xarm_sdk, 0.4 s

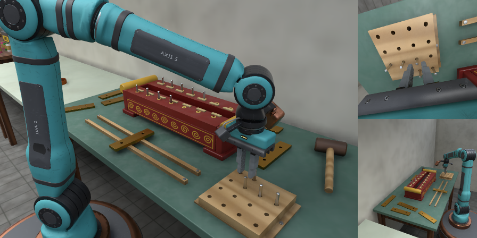R 407 -462 846, 0 0 -100, -6 100 0, 22. Camera -94 -809 1280, 57 70 -43, 76 -65 -3
arm.set_servo_cartesian([406.9, -462.2, 846.2, 179.7, 0.1, -176.4])
arm.set_gripper_position(167)

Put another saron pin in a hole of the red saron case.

arm.set_servo_cartesian([406.3, -463.2, 813.4, 180.0, 0.0, -176.4])
